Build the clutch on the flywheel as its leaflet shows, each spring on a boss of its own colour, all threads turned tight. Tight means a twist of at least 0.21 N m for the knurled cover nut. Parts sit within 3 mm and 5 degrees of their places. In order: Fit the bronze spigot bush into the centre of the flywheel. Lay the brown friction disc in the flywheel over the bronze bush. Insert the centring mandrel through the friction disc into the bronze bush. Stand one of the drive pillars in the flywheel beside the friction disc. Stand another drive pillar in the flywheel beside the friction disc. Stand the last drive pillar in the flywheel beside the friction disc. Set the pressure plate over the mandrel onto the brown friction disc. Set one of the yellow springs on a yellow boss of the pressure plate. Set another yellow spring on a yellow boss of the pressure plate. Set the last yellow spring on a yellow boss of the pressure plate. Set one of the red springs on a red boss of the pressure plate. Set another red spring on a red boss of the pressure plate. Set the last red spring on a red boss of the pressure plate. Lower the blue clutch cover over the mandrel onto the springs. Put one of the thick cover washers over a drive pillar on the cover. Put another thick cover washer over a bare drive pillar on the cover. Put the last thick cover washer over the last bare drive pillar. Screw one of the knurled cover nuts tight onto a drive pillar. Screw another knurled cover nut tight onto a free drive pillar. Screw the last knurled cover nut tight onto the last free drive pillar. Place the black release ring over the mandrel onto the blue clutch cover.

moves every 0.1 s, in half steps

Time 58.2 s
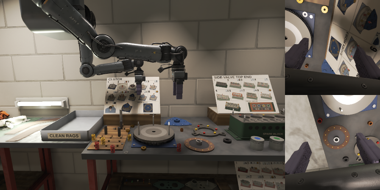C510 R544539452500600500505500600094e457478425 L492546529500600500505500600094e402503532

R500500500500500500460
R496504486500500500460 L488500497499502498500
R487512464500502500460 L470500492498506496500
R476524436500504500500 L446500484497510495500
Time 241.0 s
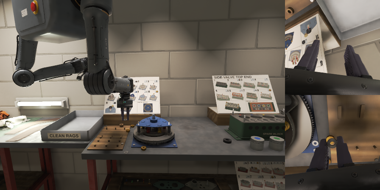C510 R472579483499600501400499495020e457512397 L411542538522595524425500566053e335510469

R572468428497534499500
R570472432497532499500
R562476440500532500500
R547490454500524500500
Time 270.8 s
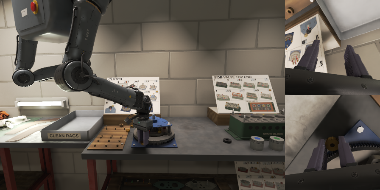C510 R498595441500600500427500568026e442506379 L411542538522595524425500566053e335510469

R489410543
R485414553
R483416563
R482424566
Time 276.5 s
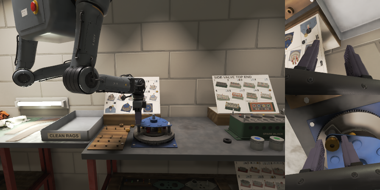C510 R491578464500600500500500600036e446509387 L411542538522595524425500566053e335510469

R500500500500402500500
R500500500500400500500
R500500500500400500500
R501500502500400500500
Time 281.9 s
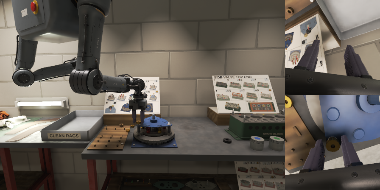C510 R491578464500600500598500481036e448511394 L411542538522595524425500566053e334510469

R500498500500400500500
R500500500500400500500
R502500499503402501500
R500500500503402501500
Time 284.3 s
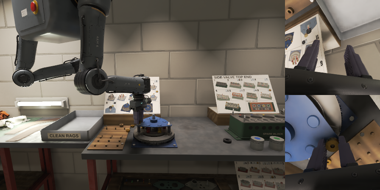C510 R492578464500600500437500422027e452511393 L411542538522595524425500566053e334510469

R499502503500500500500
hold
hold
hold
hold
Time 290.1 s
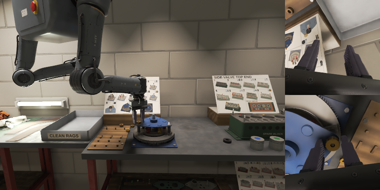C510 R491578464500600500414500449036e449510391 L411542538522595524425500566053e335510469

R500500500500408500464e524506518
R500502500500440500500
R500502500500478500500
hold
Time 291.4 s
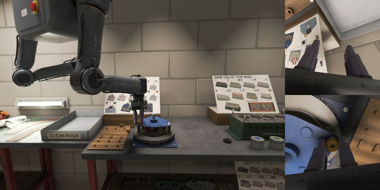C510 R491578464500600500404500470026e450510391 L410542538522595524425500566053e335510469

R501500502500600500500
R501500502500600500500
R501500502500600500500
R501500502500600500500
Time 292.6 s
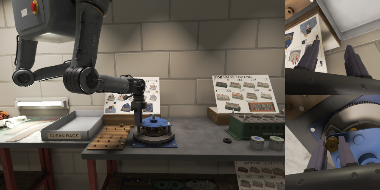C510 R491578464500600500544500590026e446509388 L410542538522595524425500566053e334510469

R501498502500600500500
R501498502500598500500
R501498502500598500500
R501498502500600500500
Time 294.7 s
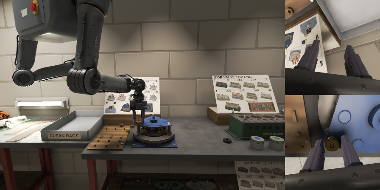C510 R491578464499600500597500523036e447510392 L411542538522595524425500566053e335510469

R498500501500398500500
R500500500502398499500
R500500500502396499500
R500500500500396500500
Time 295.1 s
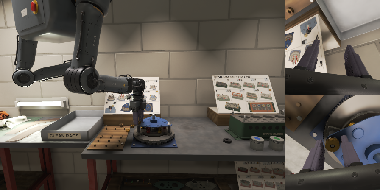C510 R491578464500600500551500586036e446509389 L411542538522595524425500566053e335510469

R502500499500398500500
R500500500500398500500
R498500501500396500500
R501498502500396500500
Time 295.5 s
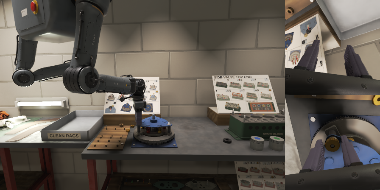C510 R491578464500600500474500596036e446509387 L411542538522595524425500566053e335510469

R501498502501398502500
R500500500501398502500
R500500500500396500500
R500500500500396500500
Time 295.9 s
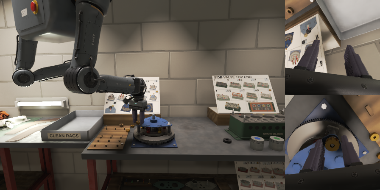C510 R491578464500600500412500548036e446509388 L411542538522595524425500566053e335510469

R500500500500398500500
R500500500500398500500
R500500500500396500500
R500500500500396500500
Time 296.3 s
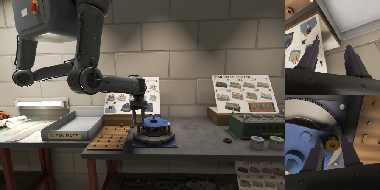C510 R491578464500600500404500471036e449510390 L411542538522595524425500566053e335510469

R500500500500398500500e522508518
R500500500500398500500
R501500502500404500464
R498502501500438500500
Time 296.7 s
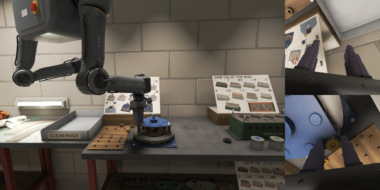C510 R492578465500600500449501414036e454511393 L411542538522595524425500566053e334510469

R500502500498476501500
R500502500
hold
hold
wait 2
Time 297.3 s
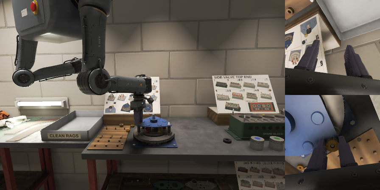C510 R492578464500600500453499412026e455512394 L411542538522595524425500566053e334510469

R499500503502544499500
R499500503502590499500
R499500503500606500500
R499500503500606500500
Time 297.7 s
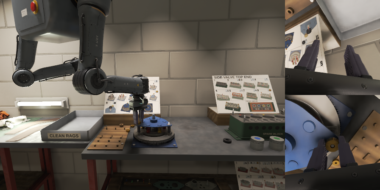C510 R491578464500600499415500448026e451511392 L411542538522595524425500566053e334510469

R499500503502606499500
R499500503502606499500
R499500503502606499500
R501500502502606499500
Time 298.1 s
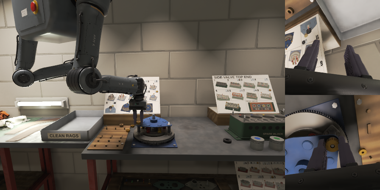C510 R491578464500600500403500524026e447510389 L411542538522595524425500566053e334510469

R501500502502608499500
R501500502500606500500
R501500502500606500500
R501500502500606500500
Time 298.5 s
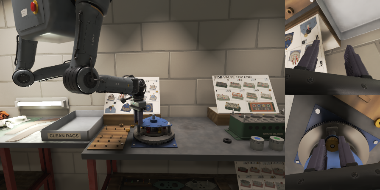C510 R491579464499600500451500587026e446509388 L411542538522595524425500566053e334510469

R501500502500604500500
R501500502500604500500
R501500502500604500500
R501500502500604500500
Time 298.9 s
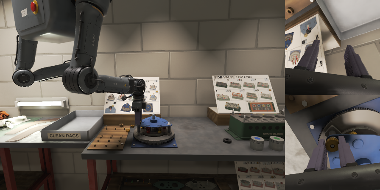C510 R491579464500600500529500596026e445509388 L411542538522595524425500566053e334510469

R501500502500602500500
R501500502500602500500
R501500502500604500500
R500500500500604500500
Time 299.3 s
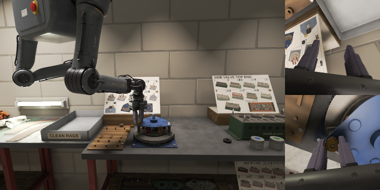C510 R491579464500600500589500546026e446510391 L411542538522595524425500566053e334510469

R500498500500604500500
R500498500500602500500e504504518
R500498500500602500500
R500498500500596500510
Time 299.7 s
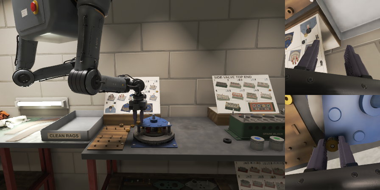C510 R491579464500600500595500469026e447511395 L411542538522595524425500566053e334510469

R500498500501562502500
R500498500501524502500
hold
hold
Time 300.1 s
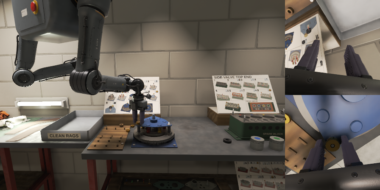C510 R492578464500600500582501443036e446511398 L411542538522595524425500566053e334510469

hold
hold
hold
R500500500500456500500
R500500500499412498500
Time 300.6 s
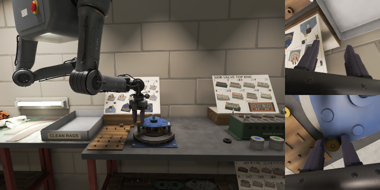C510 R491578465500600500593500464036e446511397 L411542538522595524425500566053e334510469

R499500498499398498500
R500500500500398500500
R500500500501400502500
R500500500501400502500
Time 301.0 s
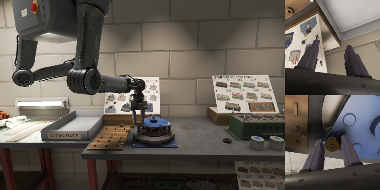C510 R491578464500600500591501540036e447510392 L411542538522595524425500566053e334510469

R500500500500398500500
R500500500502398499500
R500500500502398499500
R498500501500398500500
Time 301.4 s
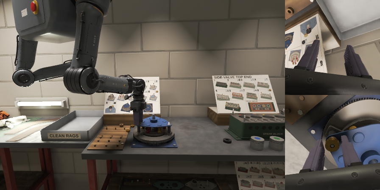C510 R491579464500600500535500594036e446509388 L411542538522595524425500566053e334510469

R500500500500398500500
R503500501501400502500
R500500500501400502500
R498500501500398500500
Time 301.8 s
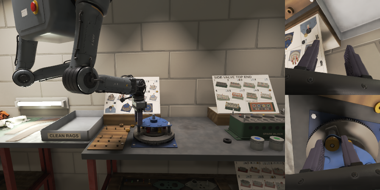C510 R491579464499600500459500591036e445509388 L411542538522595524425500566053e334510469

R500500500500398500500
R503500501500398500500
R501498502500398500500
R500500500500398500500
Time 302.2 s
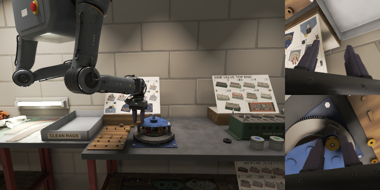C510 R492578464500600500406500535036e447509388 L411542538522595524425500566053e334510469

R499500498500398500500
R500500500500398500500e514506516
R500500500500400500500
R500500500500400500500
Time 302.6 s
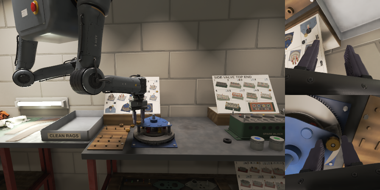C510 R492578464500600500409500458036e450511390 L411542538522595524425500566053e334510469

R498500501501398502500
R499500503501404502464
R498502501500440500500
R500502500500478500500
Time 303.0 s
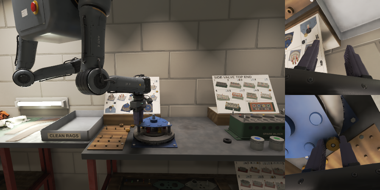C510 R491579464500600500446500416027e454511393 L411542538522595524425500566053e334510469

R499502498
R501500502500500500500
hold
hold
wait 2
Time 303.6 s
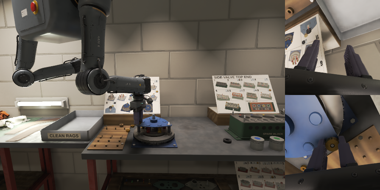C510 R491579464500600500447500415026e454511393 L411542538522595524425500566053e334510469

R501500502500546500500
R501500502500588500500
R501500502500602500500
R500500500500602500500
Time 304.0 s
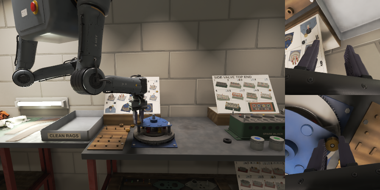C510 R491579464500600500407500463026e451511391 L411542538522595524425500566053e334510469

R500500500500602500500
R500500500500602500500
R500500500501602502500
R500500500501602502500
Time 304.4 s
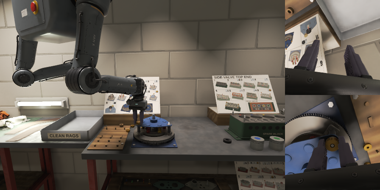C510 R491579464500600500408500540026e448510388 L411542538522595524425500566053e334510469

R500500500501602502500
R500500500501602502500
R500500500501602502500
R498500501501602502500
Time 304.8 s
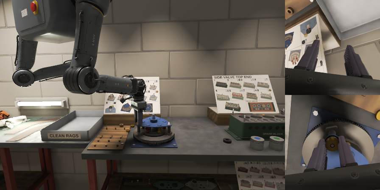C510 R492579464500600500464500593026e446509387 L411542538522595524425500566053e334510469

R498500501501602502500
R498500501501602502500
R498500501501602502500
R499500503500602500500
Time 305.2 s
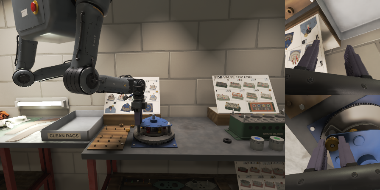C510 R492579464500600500540500591026e446510388 L411542538522595524425500566053e334510469

R499500503500602500500
R499500503500602500500
R499500503500602500500
R501500502502604499500
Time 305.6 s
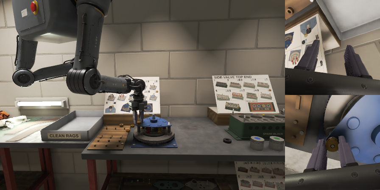C510 R491579464500600500593500537027e447510391 L411542538522595524425500566053e334510469

R500500500500604500500e494502516
R500500500500606500500
R500500500500604500500
R500500500500598500510
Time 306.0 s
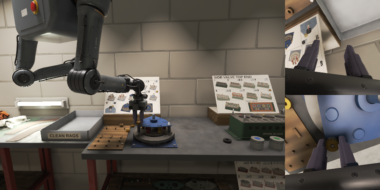C510 R491579464500600501592500461027e445511396 L411542538522595524425500566053e335510469

R500500500498564501509
R500500500498528501500
hold
hold
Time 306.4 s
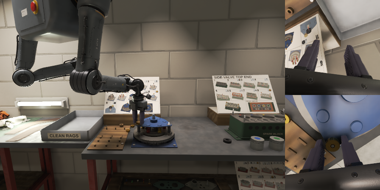C510 R491579464500600500582500443036e446511398 L411542538522595524425500566053e334510469

hold
R500500500
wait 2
R501476502500496500500
R498456505500490500507
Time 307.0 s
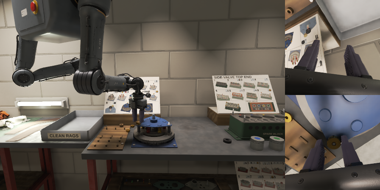C510 R491575465500600500583500445036e450511396 L410542538522595524425500566053e335510469

R494458512500472500500e574498461
R484472523500452500500
R476494529500440500500
R480512532501436502500
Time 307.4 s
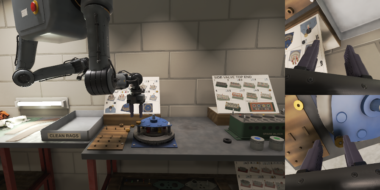C510 R488571470500600500598500480043e462511391 L411542538522595524425500566053e334510469

R480520532501436502500
R481522531500438500500
R481522531502438499500
R481522531502436499500
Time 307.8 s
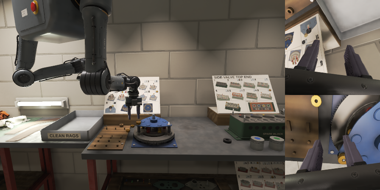C510 R484576477500600500596500528043e456512396 L411542538522595524425500566053e334510469

R481522529500438500500
R481520531500438500500
R481520529500436500500
R481522529500436500500
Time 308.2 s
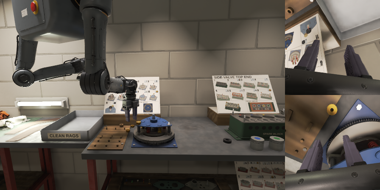C510 R479581483500600500571500571043e454512400 L411542538522595524425500566053e334510469

R481522531500438500500
R480522532502438499500
R479524530503438501500
R481526529501440502500
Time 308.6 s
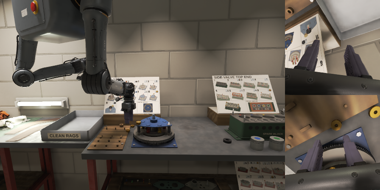C510 R475586490500600500530500595043e454513404 L411542538522595524425500566053e334510469

R485540525500450500500
R489552519500462500500
R494550510500478500500
R497538504500490500500
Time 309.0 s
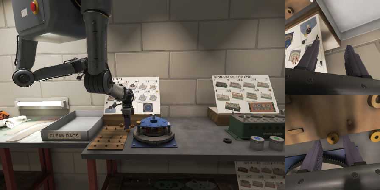C510 R473597494500600500505500600043e454513410 L411542538522595524425500566053e334510469

R501520502
hold
hold
hold
R499512498
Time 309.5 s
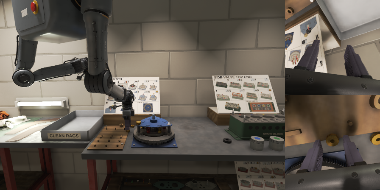C510 R473598494500600500505500600043e454513411 L411542538522595524425500566053e334510469

R499522498500502500500
R500522500
R501516502
R500510500
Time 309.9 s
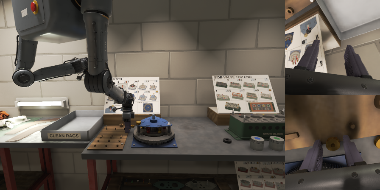C510 R473603494500600500505500600043e454513413 L411542538522595524425500566053e334510469

hold
hold
R502500499500500500460
R503500501500500500460
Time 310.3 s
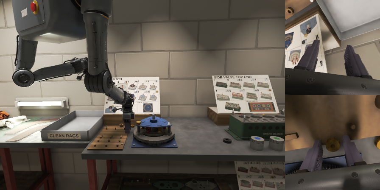C510 R473603494500600500505500600043e454513413 L411542538522595524425500566053e334510469

R500502500500500500460
hold
R500500500500500500466
hold
hold
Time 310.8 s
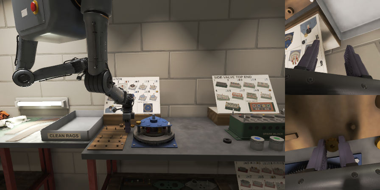C510 R473603494500600500505500600027e454513413 L411542538522595524425500566053e334510469

hold
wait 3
R502478499
R504452500
R520434504500496500500
